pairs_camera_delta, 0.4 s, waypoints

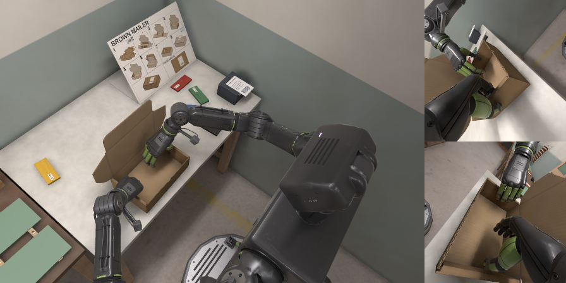R -200 64 1159, -12 46 88, -72 57 -40, 67, tips 15 7 124, 21 90 125, 4 88 125, -13 87 122, -27 88 109. L -297 193 1066, -39 33 86, -59 63 -51, 7, tips 16 -38 125, 21 -60 126, 4 -60 125, -13 -60 122, -28 -59 109. Base. Camera 1883, 13 -54 -83

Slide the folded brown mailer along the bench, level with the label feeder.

R: position x=+32 y=-50 z=-59 rotation rx=+0.1 ry=+0.1 rz=-0.1 grip=-1 thumb thumb_x=+0 thumb_y=+0 thumb_z=+0 index index_x=+0 index_y=-2 index_z=+0 middle middle_x=+0 middle_y=+0 middle_z=+0 ring ring_x=+0 ring_y=+0 ring_z=+0 little little_x=-1 little_y=+1 little_z=-1 | L: position x=+8 y=-33 z=-50 rotation rx=+0.1 ry=-0.1 rz=+0.0 grip=+27 thumb thumb_x=+0 thumb_y=+15 thumb_z=-1 index index_x=+0 index_y=-11 index_z=-1 middle middle_x=+0 middle_y=-10 middle_z=-1 ring ring_x=+0 ring_y=-11 ring_z=-1 little little_x=+0 little_y=-13 little_z=+0 | base forward=+0 left=+0 turn_left=+0.0
